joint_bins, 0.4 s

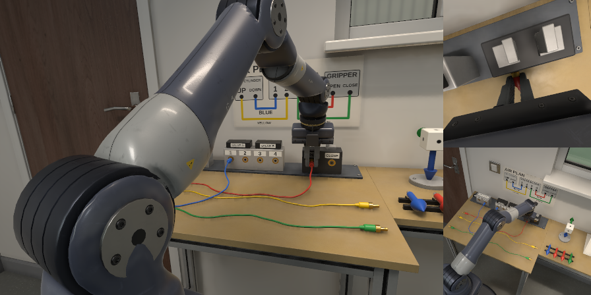R joints 19 60 48 5 60 -20, 690 -195 52, 22 0 -97, 0 -100 0, 13. Torso joints 438. Camera -121 -190 318, 91 31 -25, 31 -95 -6

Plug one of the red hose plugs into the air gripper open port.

127 133 118 128 133 130 0 128
